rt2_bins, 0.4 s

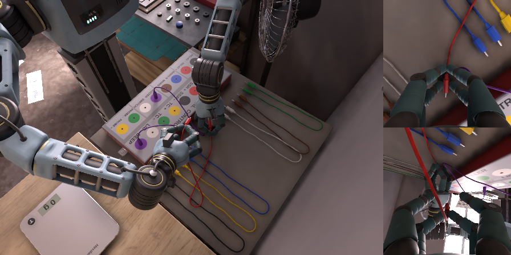R 504 -105 139, -29 81 -50, -89 -42 -16, 44, tips 19 -30 131, 19 30 131, -19 9 126, -19 -8 126. L 507 5 20, 16 -13 -98, -66 -75 -1, 0, tips 19 5 132, 19 -7 133, -19 -15 132, -19 11 132. Base. Camera 745 -328 751, -34 35 -87, 77 64 -4

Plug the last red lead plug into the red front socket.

0 111 128 137 103 114 141 155 128 128 128 128 128 128 128 128 128 128 128 128 129 128 135 128 128 128 255 128 128 126 128 130 126 128 132 127 128 124 127 128 128 128
